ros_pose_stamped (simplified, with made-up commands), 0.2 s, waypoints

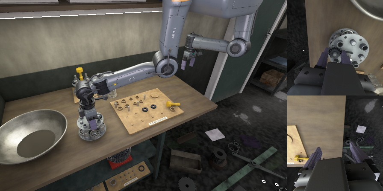R 274 -281 1001, 0 0 -100, 0 -100 0, 94. L 227 532 923, 0 0 -100, 99 -16 0, 42. Base. Camera -345 695 1519, 60 -53 -60, -63 -77 4
right_pose: {position: {x: 0.2736, y: -0.2809, z: 1.0013}, orientation: {x: -1.000, y: 0.000, z: 0.000, w: 0.000}}
right_gripper: {position: 0.0940}
left_pose: {position: {x: 0.2271, y: 0.5318, z: 0.9229}, orientation: {x: 0.763, y: 0.646, z: 0.001, w: 0.002}}
left_gripper: {position: 0.0418}
base: {forward: 0.0000, left: 0.0000, turn_left: 0.000}

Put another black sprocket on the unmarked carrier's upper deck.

right_pose: {position: {x: 0.2736, y: -0.2810, z: 1.0013}, orientation: {x: -1.000, y: 0.000, z: 0.000, w: 0.000}}
left_pose: {position: {x: 0.2271, y: 0.5314, z: 0.9375}, orientation: {x: 0.763, y: 0.646, z: 0.001, w: 0.002}}
base: {forward: -0.0001, left: 0.0000, turn_left: 0.000}
